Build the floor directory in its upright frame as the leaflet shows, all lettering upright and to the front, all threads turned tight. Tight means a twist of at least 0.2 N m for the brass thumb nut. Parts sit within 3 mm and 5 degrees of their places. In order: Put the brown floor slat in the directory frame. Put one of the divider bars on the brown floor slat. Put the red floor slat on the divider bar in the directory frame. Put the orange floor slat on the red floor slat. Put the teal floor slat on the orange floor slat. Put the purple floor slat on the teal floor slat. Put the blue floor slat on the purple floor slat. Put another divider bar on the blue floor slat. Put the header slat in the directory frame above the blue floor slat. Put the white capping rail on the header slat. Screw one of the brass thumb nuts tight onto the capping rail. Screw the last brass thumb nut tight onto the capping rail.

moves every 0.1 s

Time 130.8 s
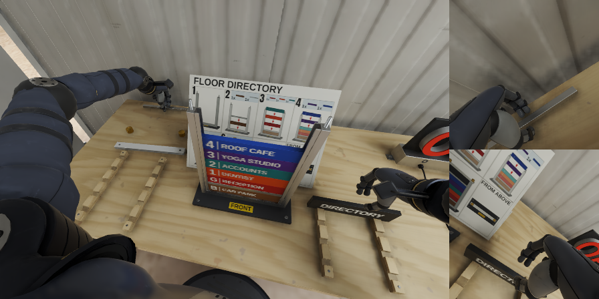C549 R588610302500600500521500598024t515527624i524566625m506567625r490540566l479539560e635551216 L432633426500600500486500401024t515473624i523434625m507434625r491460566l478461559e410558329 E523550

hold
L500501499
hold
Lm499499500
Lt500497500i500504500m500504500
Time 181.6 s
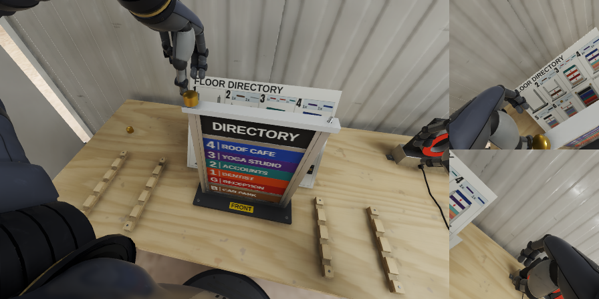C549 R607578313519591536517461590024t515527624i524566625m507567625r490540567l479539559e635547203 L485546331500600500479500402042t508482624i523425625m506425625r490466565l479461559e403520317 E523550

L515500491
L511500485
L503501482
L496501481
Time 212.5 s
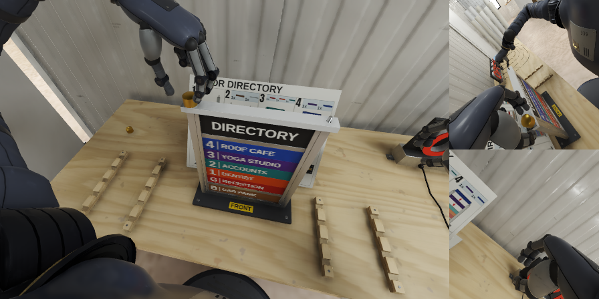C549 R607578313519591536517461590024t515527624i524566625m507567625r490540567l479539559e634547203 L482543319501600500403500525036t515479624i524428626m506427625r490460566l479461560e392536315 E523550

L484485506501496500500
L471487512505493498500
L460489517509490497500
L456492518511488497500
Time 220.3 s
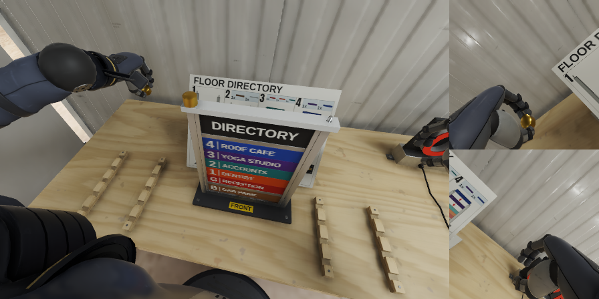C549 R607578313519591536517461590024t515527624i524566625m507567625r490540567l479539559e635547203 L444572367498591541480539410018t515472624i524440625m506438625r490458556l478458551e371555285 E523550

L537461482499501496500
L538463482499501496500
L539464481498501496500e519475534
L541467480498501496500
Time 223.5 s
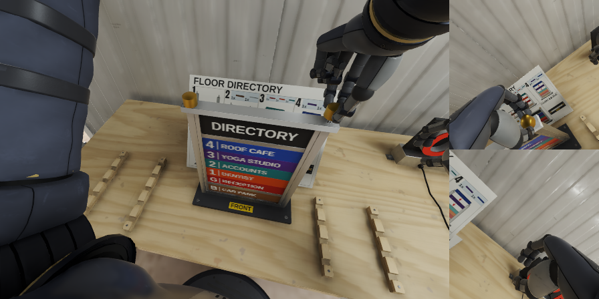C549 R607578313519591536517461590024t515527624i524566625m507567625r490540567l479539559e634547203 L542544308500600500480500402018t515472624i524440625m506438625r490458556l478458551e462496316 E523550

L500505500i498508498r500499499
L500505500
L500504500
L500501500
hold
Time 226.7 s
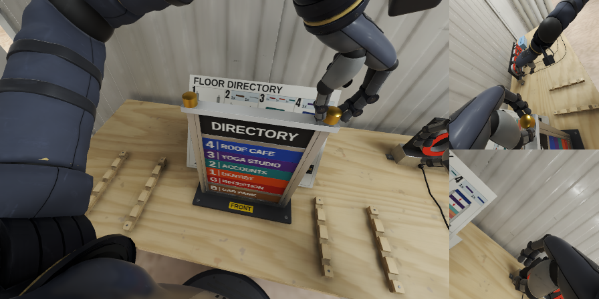C549 R607578313519591536517461590024t515527624i524566625m507567625r490540567l479539559e634547203 L542547308500600501402500482025t515476624i523436626m506435625r490457556l478458551e446520333 E523550

Lt500509500i500486500m500488500r500500503l500501504
Lt500506500i500488499m500490500r500501503l500501503
Lt500503500i500493499r500502506l501502506
Lr500501503l500501503
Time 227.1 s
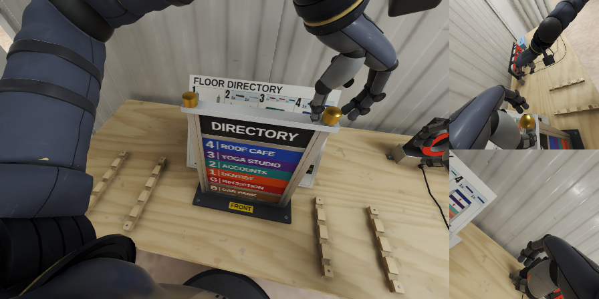C549 R607578313519591536517461590024t515527624i524566625m507567625r490540567l479539559e634547203 L542547308500600501402500482042t515482624i523425625m506425625r490459560l478460555e446520333 E523550

Lr500500502l500500503
Lr500500502l500500502
L500499499500498500500l501501502
L500499499500484500500r500500502l501500501
L500499499500468500500r500500502l501500501
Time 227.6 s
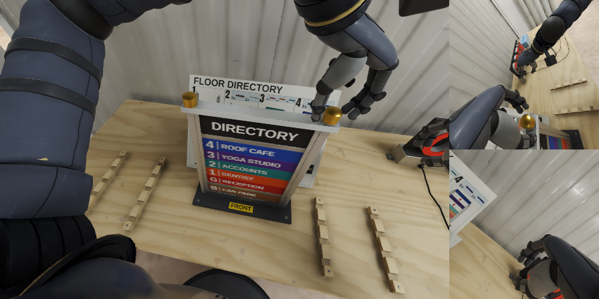C549 R607578313519591536517461591024t515527624i524566625m507567625r490540567l479539559e635547203 L542547307500600500404500473042t515482624i523425625m506425625r490459564l478461559e446517332 E523550

L500499499500461500500r500500502e510467483
L500499499500460500500
L499499500500459500500r500501501
L499499500500459500500
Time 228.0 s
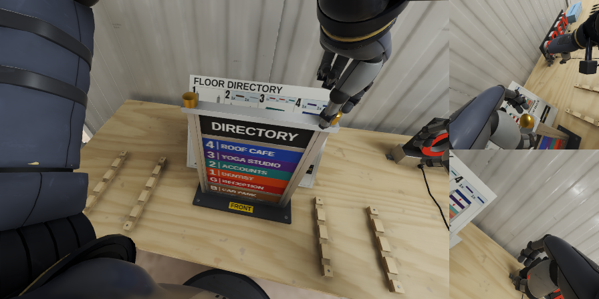C549 R607578313519591536517461590024t515527624i524566625m507567625r490540567l479539559e634547203 L542546307500600500434500425042t515482624i523425625m506425625r490459565l479461559e452505324 E523550

L500499500500460500500e527474476
L500499500500462500500
L500499500501476500500
hold
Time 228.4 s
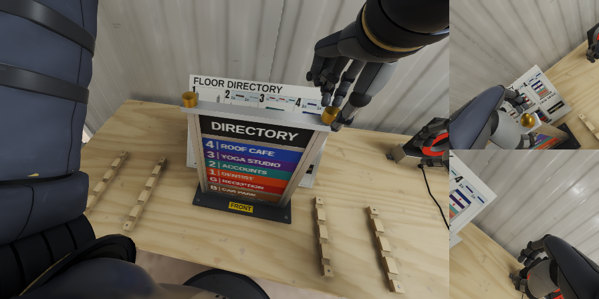C549 R607578313519591536517461590024t515527624i524566625m507567625r490540567l479539559e634547204 L542546308500600500479500402042t515482624i523425625m506425625r490460566l479461559e462496316 E523550

L499500500500499501500
hold
L500500499500500500500
hold
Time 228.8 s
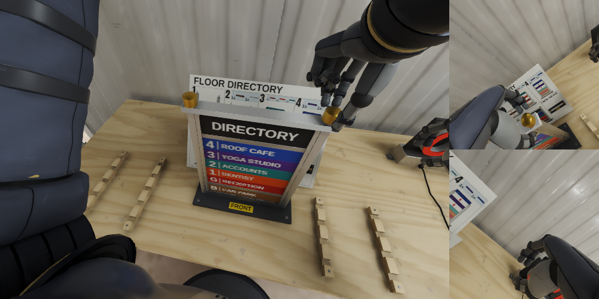C549 R607578313519591536517461590024t515527624i524566625m507567625r490540567l479539559e634547203 L541546307500600500480500402042t515482624i523425625m506425625r490460566l479461559e463496315 E523550

hold
Lr500506499
hold
hold
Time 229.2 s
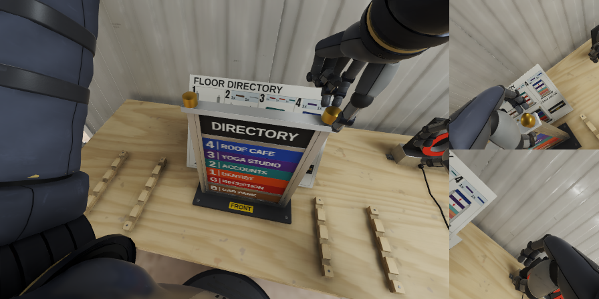C549 R607578313519591536517461590024t515527624i524566625m507567625r490540567l479539559e634547203 L542546307500600500480500402042t515482624i523425625m506425625r490466565l479461559e463496315 E523550

L500500500
hold
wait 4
L496500512
L493501522
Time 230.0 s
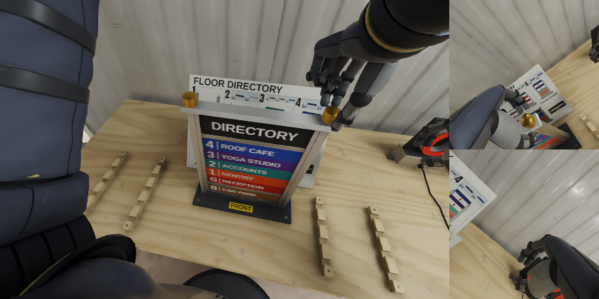C549 R607578313519591536517461590024t515527624i524566625m507567625r490540567l479539559e634547204 L541546309500600501480501402042t515482624i523425625m506425625r490466565l479461559e461496317 E523550

L494501524
L498500520
L505500517
L511501513
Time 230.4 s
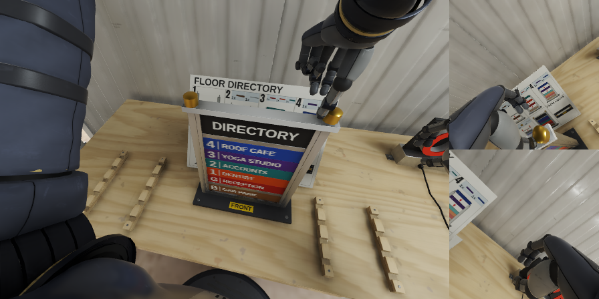C549 R607578313519591536517461590024t515527624i524566625m507567625r490540567l479539559e635547204 L540546317500600500480500402049t512488624i523425625m506425625r490466565l479461559e459499320 E523550

L516500506
L518500499
L516501490
L511501484
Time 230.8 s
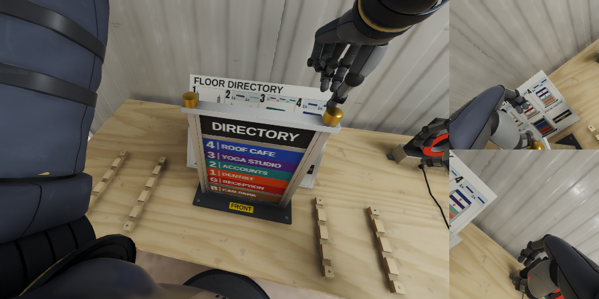C549 R607578313519591536517461591024t515527624i524566625m507567625r490540567l479539559e635547203 L545546319500600500480500402038t510477623i523425625m506425625r490466565l479461559e464499318 E523550

L503501482
L495501482e500493494
L488501486
L484500492
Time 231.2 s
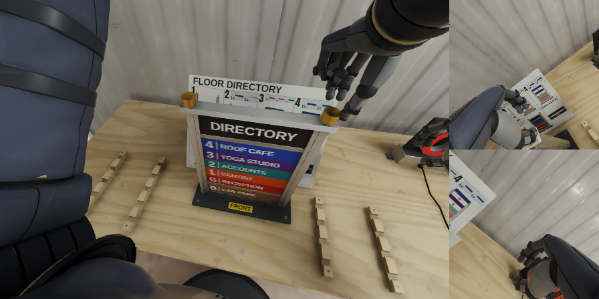C549 R607578313519591536517461590024t515527624i524566625m507567625r490540567l479539559e634547203 L545546312500600500480500402037t521477624i523425625m506425625r490466565l479461559e464497317 E523550

L483500500
L484500508
L489500515
L496500518
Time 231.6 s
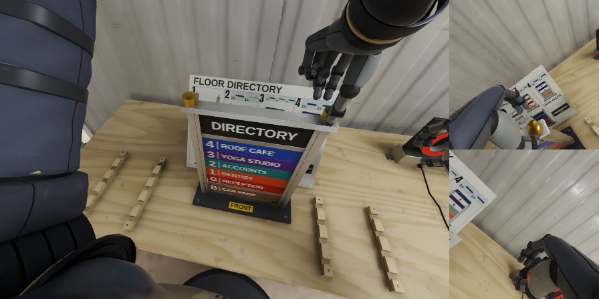C549 R607578313519591536517461590024t515527624i524566625m507567625r490540567l479539559e635547204 L540546314500600500480500402050t517490625i523425625m506425625r490466565l479461559e459498319 E523550

L504501517
L511501514
L516500506
L518500498
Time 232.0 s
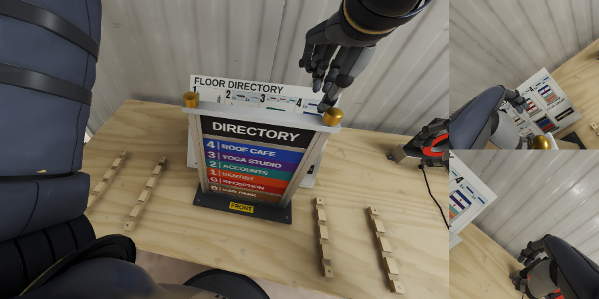C549 R607578313519591536517461590024t515527624i524566625m507567625r490540567l479539559e635547203 L543546319500600500480500402042t508482624i523425625m506425625r490466565l479461559e461500319 E523550

L515501490
L510501485
L503501482
L496501482
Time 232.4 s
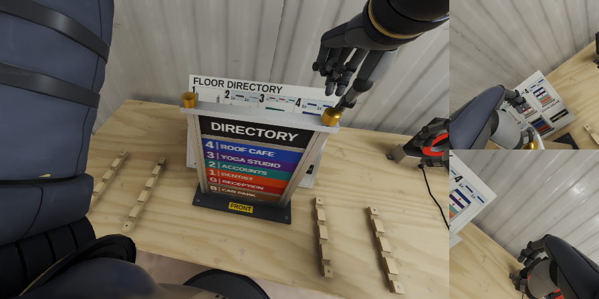C549 R607578313519591536517461591024t515527624i524566625m507567625r490540567l479539559e634547203 L547546315500600500480500402034t517473623i523425625m506425625r490466565l479461559e465499318 E523550

L488500485e494494496
L484500491e488495498
L483500500
L484500508
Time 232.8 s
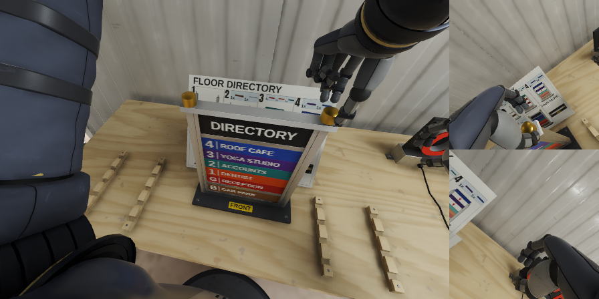C549 R607578313519591536517461590024t515527624i524566625m507567625r490540567l479539559e634547204 L542546312500600500480500402045t521484625i523425625m506425625r490466565l479461559e461497318 E523550

L489500515
L496501518
L505501517
L511500513
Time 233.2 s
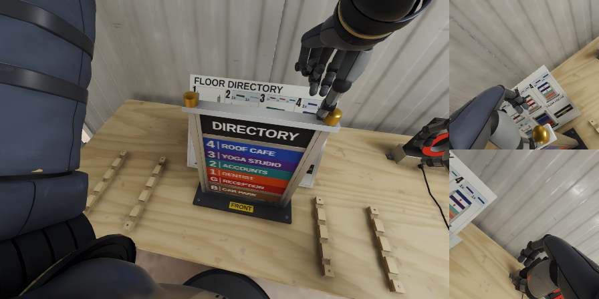C549 R607578313519591536517461590024t515527624i524566625m507567625r490540567l479539559e635547204 L540547317500600500480500402050t512489624i523425625m506425625r490466565l479461559e459499320 E523550

L516500506
L518500499
L515501491
L511501484
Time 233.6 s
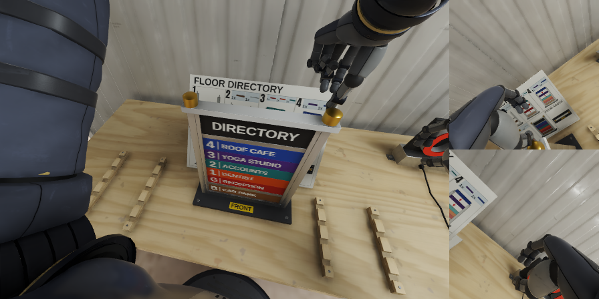C549 R607578313519591536517461591024t515527624i524566625m507567625r490540567l479539559e635547203 L546546318500600500480500402036t511476623i523425625m506425625r490466565l479461559e464500318 E523550

L503501481
L495501482
L488501486
L484500492e488495499
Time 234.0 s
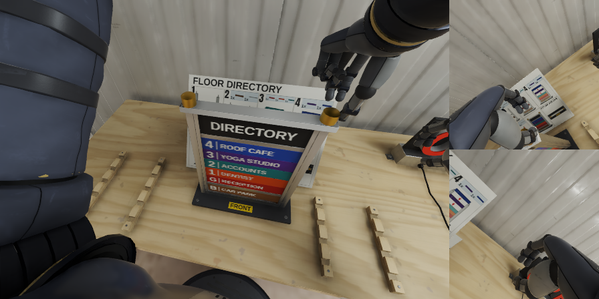C549 R607578313519591536517461590024t515527624i524566625m507567625r490540567l479539559e634547203 L545547312500600500480500402037t520477624i523425625m506425625r490466565l479461559e464498318 E523550

L483500500
L484500508
L489500515
L496501518
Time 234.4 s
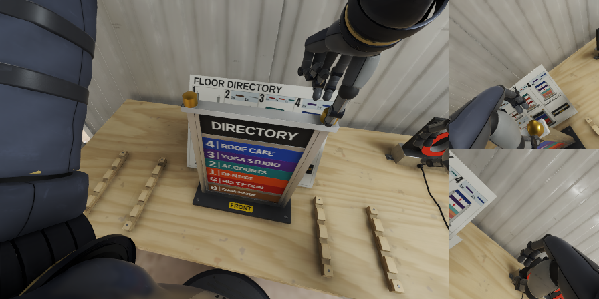C549 R607578313519591536517461590024t515527624i524566625m507567625r490540567l479539559e635547204 L540547314500600500480500402050t516490625i523425625m506425625r490466565l479461559e459498319 E523550

L504501517
L511500513
L516500506
L518500499
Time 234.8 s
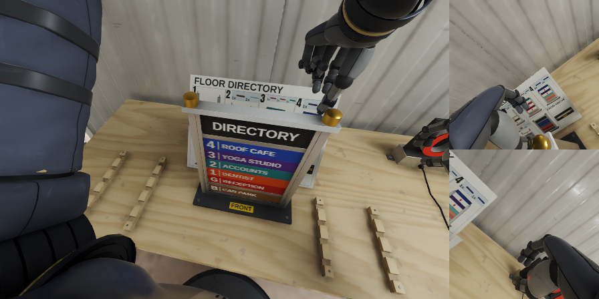C549 R607578313519591536517461590024t515527624i524566625m507567625r490540567l479539559e635547203 L543547319499600500480500402042t508482624i523425625m506425625r490466565l479461559e461500319 E523550

L515501491
L511501485
L503501481
L496501481
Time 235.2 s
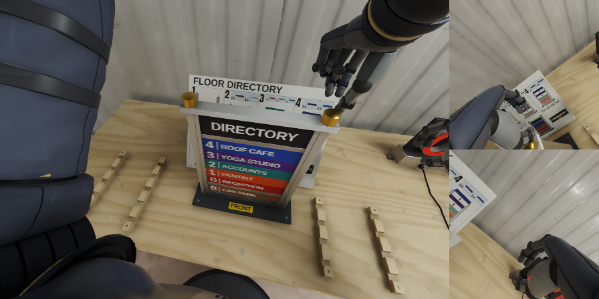C549 R607578313519591536517461591024t515527624i524566625m507567625r490540567l479539559e634547203 L547547315500600500480500402034t517473623i523425625m506425625r490466565l479461559e465499318 E523550

L488501485
L484500492e488496499
L483500501e485497501
L484500508
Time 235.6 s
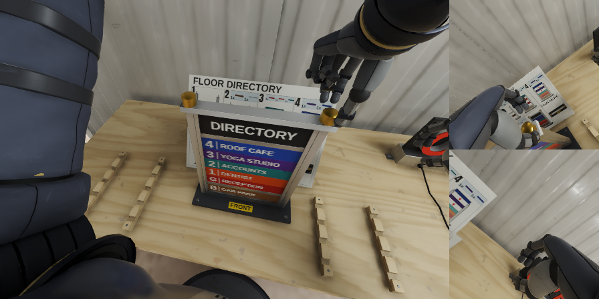C549 R607578313519591536517461590024t515527624i524566625m507567625r490540567l479539559e634547204 L542547312500600500480501402045t521484625i523425625m506425625r490466565l479461559e462498318 E523550

L489500514
L496501518
L504501518
L511500514
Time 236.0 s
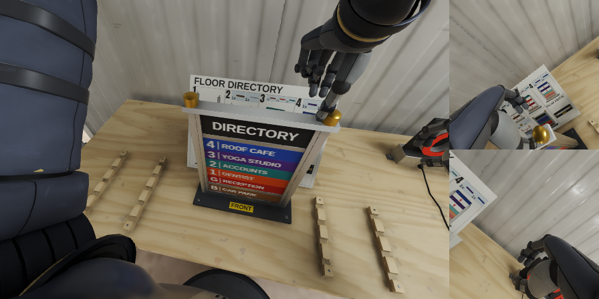C549 R607578313519591536517461590024t515527624i524566625m507567625r490540567l479539559e635547203 L540547317500600500480500402049t511489624i523425625m506425625r490466565l479461559e459500320 E523550

L516500506
L518500498
L515501490
L510501484
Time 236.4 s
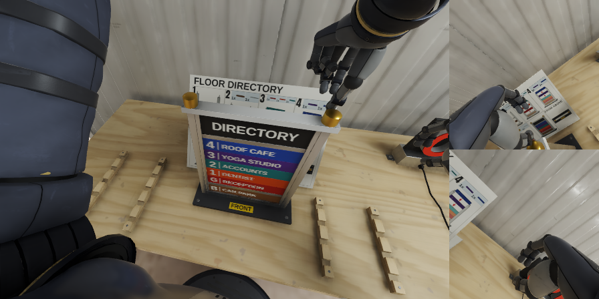C549 R607578313519591536517461591024t515527624i524566625m507567625r490540567l479539559e634547203 L546547318500600500480500402036t512476623i523425625m506425625r490466565l479461559e464500319 E523550

L502500482
L495500482
L489501485
L485501490
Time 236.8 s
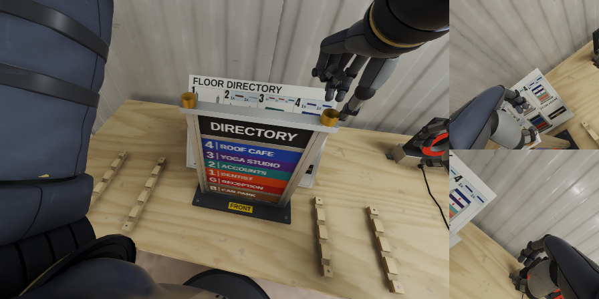C549 R607578313519591536517461590024t515527624i524566625m507567625r490540567l479539559e634547203 L545547312500600500480500402035t521475624i523425625m506425625r490466565l479461559e464499318 E523550

L487500496
hold
hold
hold
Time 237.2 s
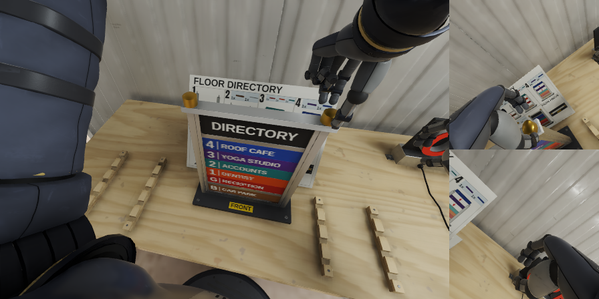C549 R607578313519591536517461590024t515527624i524566625m507567625r490540567l479539559e634547204 L542547311500600500480500402045t518484625i523425625m506425625r490466565l479461559e463498318 E523550

L499500496t497499500i500503500m500503500r500494501
L498500491t498491499m500503499e500495495
L497500489t500480497i500508499m500508498r500496499l500500498
L498500490t502471492i499513497m500513496r500500497
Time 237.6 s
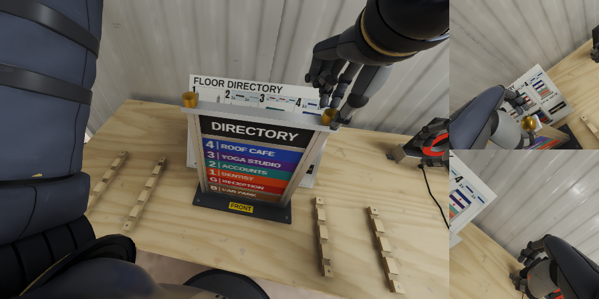C549 R607578313519591536517461590024t515527624i524566625m507567625r490540567l479539559e634547203 L542547308500600500480500402031t516475624i523429625m506429624r490460565l479461559e463497317 E523550

L499500494t499503501i500499501m500499501r500499501l500500501
L500499498t499511502m500494502r500499502
Lt499514502i501494501m500494502
Lt500505501i500498500
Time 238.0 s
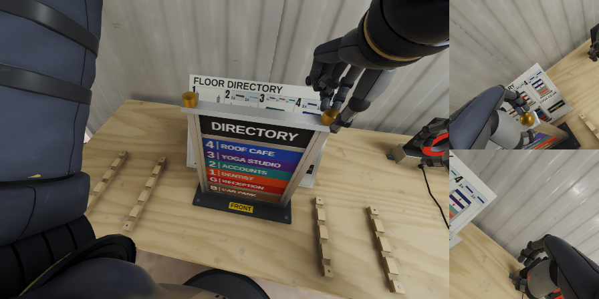C549 R607578313519591536517461590024t515527624i524566625m507567625r490540567l479539559e634547203 L541547307500600500480500402036t515479624i524428626m506428625r490460566l479461560e463496316 E523550

L500500500m500499500
Lt500498500
Lt500492500i500506500m500505500
hold
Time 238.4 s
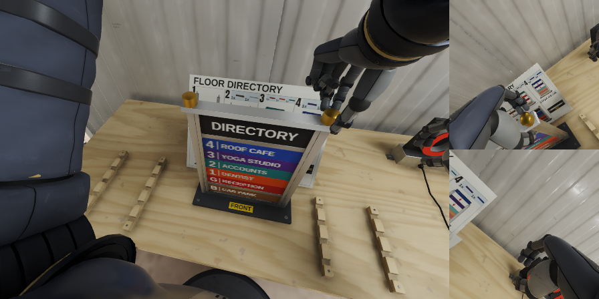C549 R607578313519591536517461590024t515527624i524566625m507567625r490540567l479539559e634547203 L541547307500600500480500402034t515478625i523429626m506428625r490460566l479461560e463496316 E523550

Lt500494500i500506500m500505500
Lt500494500i500506500m500505500
Lt500495500i500501500m500501500
Lt500495499
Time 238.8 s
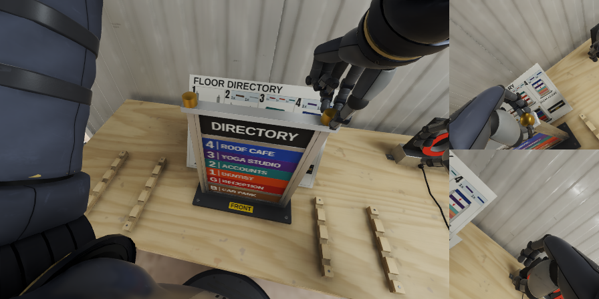C549 R607578313519591536517461590024t515527624i524566625m507567625r490540567l479539559e634547203 L541547307500600500480500402022t515470625i524434626m506432626r490460566l479461560e463497316 E523550

Lt500494498i500506498m500504498
Lt502481493i499514496m499512496r500500498l500500498
Lt503470487i497520494m499518493r500500497l501500497
Lt504466484i496521493m499519492r500500497
